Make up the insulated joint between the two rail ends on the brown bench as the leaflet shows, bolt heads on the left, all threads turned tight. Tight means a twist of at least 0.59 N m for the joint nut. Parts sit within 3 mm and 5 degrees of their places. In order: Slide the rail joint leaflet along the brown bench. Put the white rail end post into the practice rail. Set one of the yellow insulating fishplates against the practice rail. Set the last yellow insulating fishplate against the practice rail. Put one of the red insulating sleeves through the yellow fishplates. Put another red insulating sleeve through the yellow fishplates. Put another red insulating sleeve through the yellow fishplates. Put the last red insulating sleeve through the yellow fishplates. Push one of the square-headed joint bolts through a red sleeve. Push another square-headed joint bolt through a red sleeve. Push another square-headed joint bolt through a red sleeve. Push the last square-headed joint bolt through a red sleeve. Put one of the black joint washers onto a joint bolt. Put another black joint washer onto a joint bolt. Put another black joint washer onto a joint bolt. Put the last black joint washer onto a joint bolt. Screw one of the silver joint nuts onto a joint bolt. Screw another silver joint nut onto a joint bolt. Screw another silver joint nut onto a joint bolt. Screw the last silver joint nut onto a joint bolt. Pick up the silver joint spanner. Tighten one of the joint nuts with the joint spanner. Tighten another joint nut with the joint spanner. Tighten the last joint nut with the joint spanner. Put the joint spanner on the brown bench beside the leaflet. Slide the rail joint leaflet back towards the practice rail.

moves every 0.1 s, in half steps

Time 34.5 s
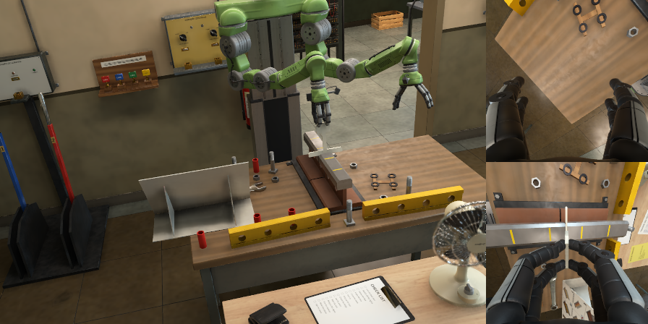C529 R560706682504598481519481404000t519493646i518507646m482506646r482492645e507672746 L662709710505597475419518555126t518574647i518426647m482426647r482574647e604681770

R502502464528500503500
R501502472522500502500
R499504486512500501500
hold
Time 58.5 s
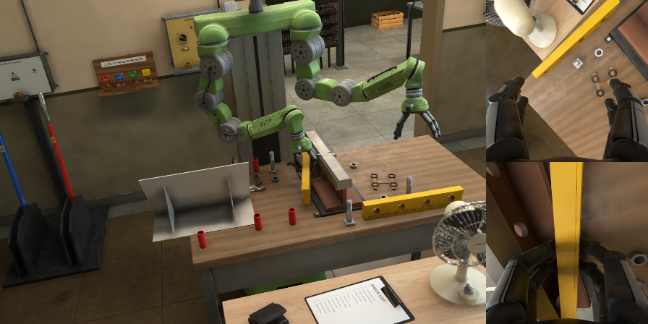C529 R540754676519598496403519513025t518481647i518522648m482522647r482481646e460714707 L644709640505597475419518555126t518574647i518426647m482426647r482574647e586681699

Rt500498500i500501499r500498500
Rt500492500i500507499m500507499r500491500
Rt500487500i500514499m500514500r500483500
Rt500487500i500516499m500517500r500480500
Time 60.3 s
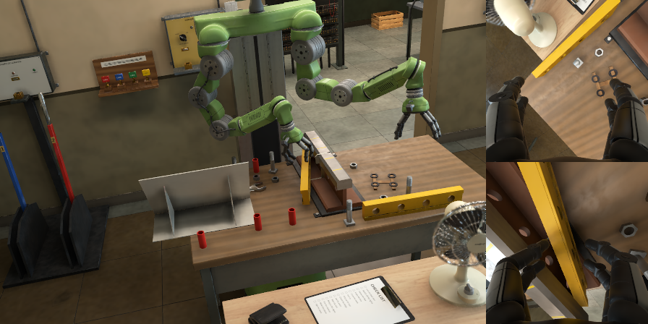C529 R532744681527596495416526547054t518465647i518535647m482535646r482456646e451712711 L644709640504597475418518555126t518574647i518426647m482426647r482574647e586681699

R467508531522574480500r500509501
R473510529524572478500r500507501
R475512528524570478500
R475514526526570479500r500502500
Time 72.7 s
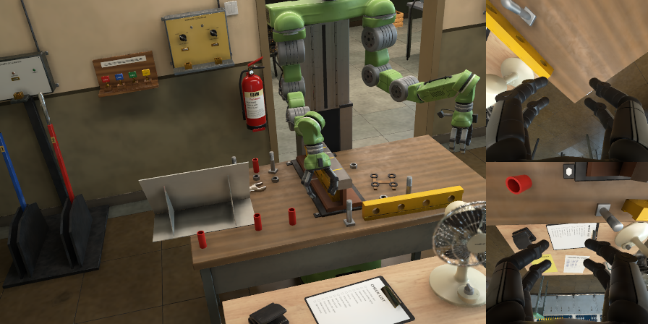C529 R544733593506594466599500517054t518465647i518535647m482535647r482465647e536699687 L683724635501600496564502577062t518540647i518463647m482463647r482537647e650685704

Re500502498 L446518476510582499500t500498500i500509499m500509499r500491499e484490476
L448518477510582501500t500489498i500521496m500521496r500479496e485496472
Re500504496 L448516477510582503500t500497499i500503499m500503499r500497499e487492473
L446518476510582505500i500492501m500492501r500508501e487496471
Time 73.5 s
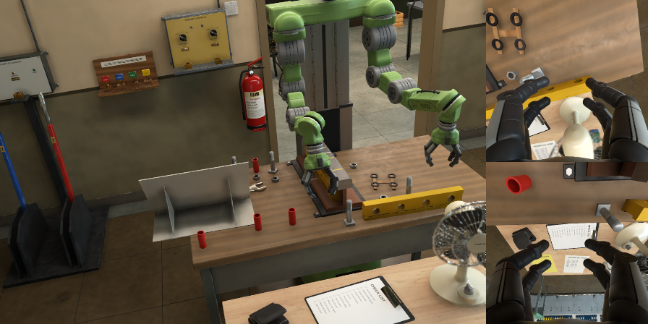C529 R544733593506594466599500517054t518465647i518535647m482535647r482465647e536700687 L662732625499599512596504472055t518536647i518465647m482464647r482536647e644683693

L442518474509582513500e482492462
Re500494498 L440520474509580513500
L438522474509580515500
L433522471508580517500
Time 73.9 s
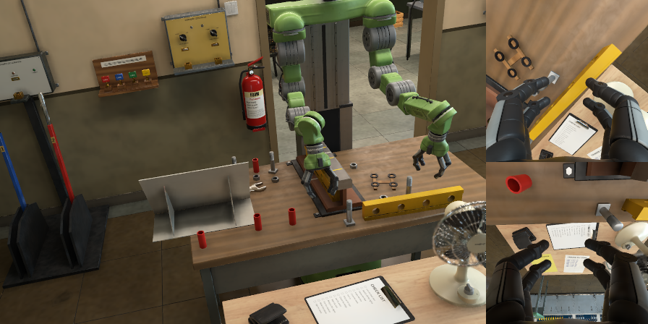C529 R544733593506594466599500517054t518465647i518535647m482535647r482465647e536699687 L649736619498598519564516425056t518536647i518464647m482464647r482536647e640682685

L429526469508580519500
L419530464506580521500
L417536462504574519500
L436548473503548512500
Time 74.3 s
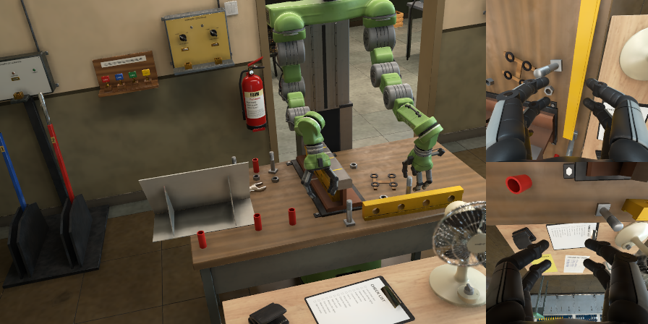C529 R544733593506594466599500517054t518465647i518535647m482535647r482465647e536699687 L633744611498596526514527405056t518536647i518464647m482464647r482536647e634681674

L467550487
L490536499498502502500
L500512502
hold
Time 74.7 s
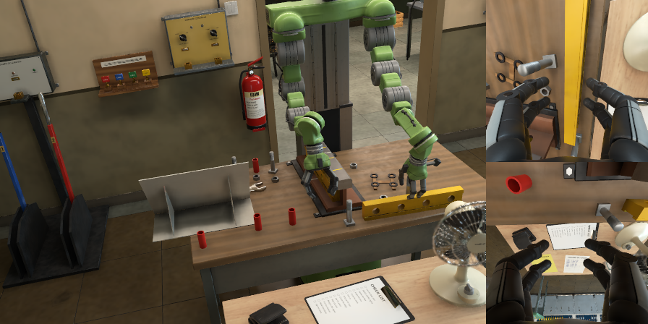C529 R544733593506594466599500517054t518465647i518535647m482535647r482465647e536699687 L631750610498596527511527404056t518536647i518464647m482464647r482536647e631681671

hold
hold
hold
hold
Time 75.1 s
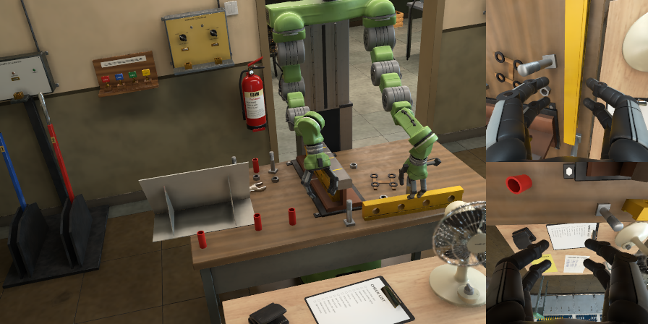C529 R544733593506594466599500517054t518465647i518535647m482535647r482465647e536699687 L631750610497596526511526404056t518536647i518464647m482464647r482536647e632682671

hold
L501496506
hold
hold
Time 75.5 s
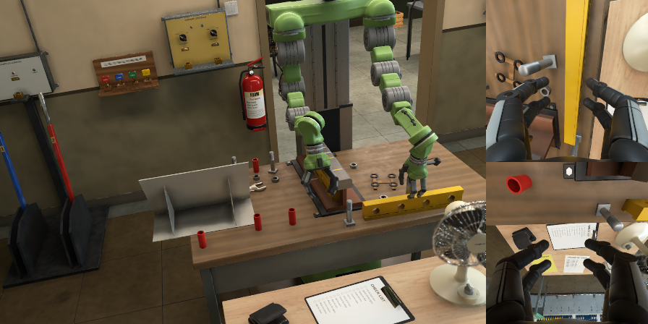C529 R544733593506594466599500517054t518465647i518535647m482535647r482465647e536699687 L631750611497597526511526404056t518536647i518464647m482464647r482536647e632682672

L500498504
hold
L502502504
L510518505
L518534506
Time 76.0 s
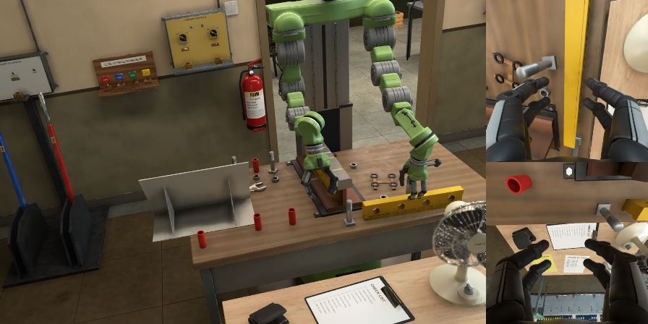C529 R544733593506594466599500517054t518465647i518535647m482535647r482465647e536699687 L632752611497596526511526404056t518536647i518464647m482464647r482536647e632683672

L516542504498500502500
L510542503
L504536502
L502530504
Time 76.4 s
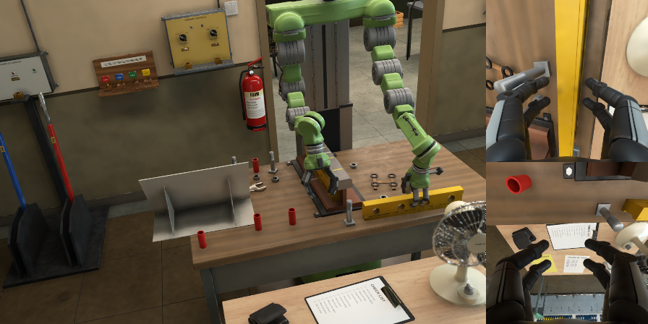C529 R544733593506594466599500517054t518465647i518535647m482535647r482465647e536699687 L634761611497597526511526404056t518536647i518464647m482464647r482536647e633684671

L500516504
hold
hold
hold
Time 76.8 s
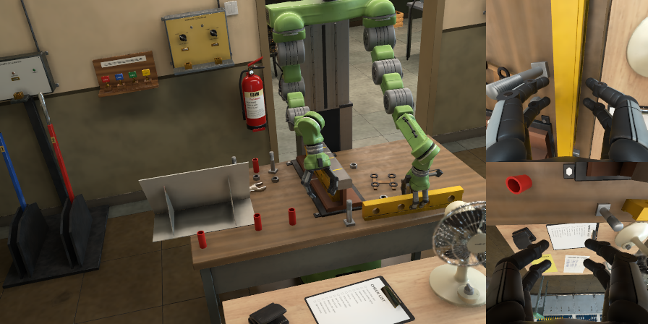C529 R544733593506594466599500517054t518465647i518535647m482535647r482465647e536699687 L634762611497597526511526404056t518536647i518464647m482464647r482536647e633684671

Lt500494500i500506500m500506500r500494500
Lt500488500i500511500m500511500r500489500
Lt500488500i500512500m500512500r500488500
Lt500487500i500512500m500512500r500488500
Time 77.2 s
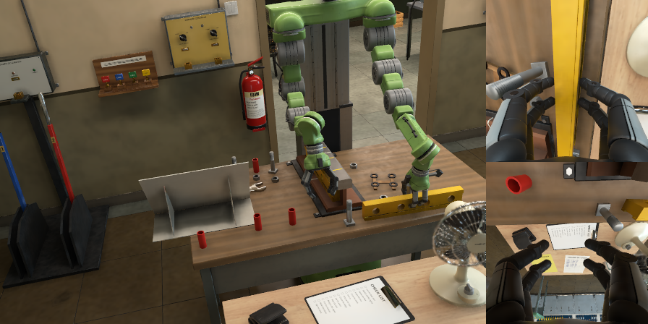C529 R544733593506594466599500517054t518465647i518535647m482535647r482465647e536699687 L634762611497597525511526404033t518524647i518475647m482475647r482525647e633684671

Lt500488500i500513500m500513500r500487500
Lt500494498i500508498m500508498r500492498
Lt500484492i500522490m500521490r500478490
Lt500473485i500537478m500537478r500463478
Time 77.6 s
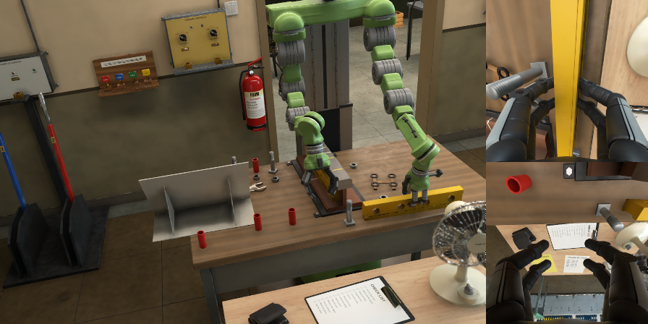C529 R544733593506594466599500517054t518465647i518535647m482535647r482465647e536699687 L634762611497597525511526404021t518519646i518481646m482481646r482519646e633684671

Lt500467481i500543471m500543471r500456471
Lt500467481i500544470m500544471r500456471
Lm500544470
hold
hold
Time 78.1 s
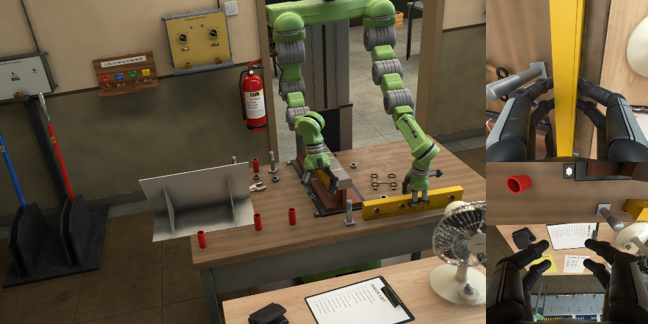C529 R544733593506594466599500517054t518465647i518535647m482535647r482465647e536699687 L634763611497597525511525404020t518518645i518482646m482482646r482518645e633685671

L500466504
L499434506502498500500
L498402502500492504500
L494378503497484508500
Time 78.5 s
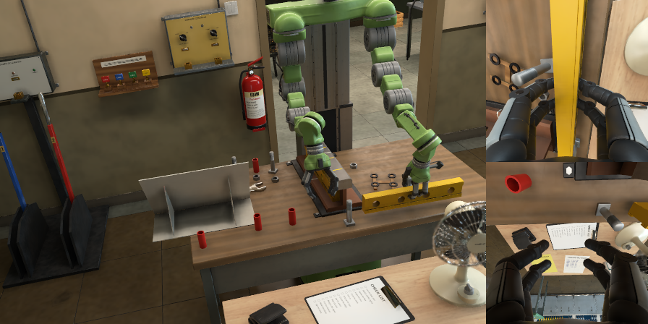C529 R544733593506594467599500517054t518465647i518535647m482535647r482465647e536699687 L633754611495597526513526404020t518518645i518482645m482482645r482518645e633685673

L491380505497474514500
L489394507498466518500
L487412511500462520500
L485418511500460520500
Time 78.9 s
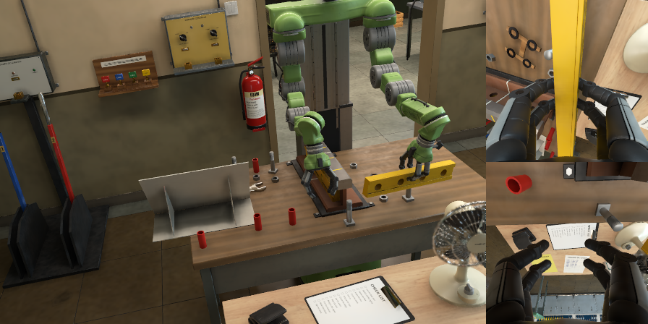C529 R544733593506594467599500517054t518465647i518535647m482535647r482465647e536699687 L630733613478595520533527409020t519518645i518482645m482482645r482518645e636678677

L478426518500460518500
L473432529502460516500
L464444541505460515500
L459454546507460515500
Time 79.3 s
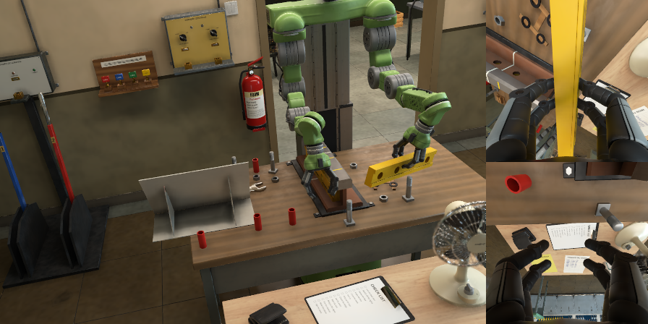C529 R544733593506594467599500517054t518465647i518535647m482535647r482465647e536699687 L624723619463592513554533422020t519518645i518482645m482482645r482518645e638674686

L455468552509460515500
L454476554509460513500
L454486558511460511500
Re500498496 L452490559513460511500e487528567
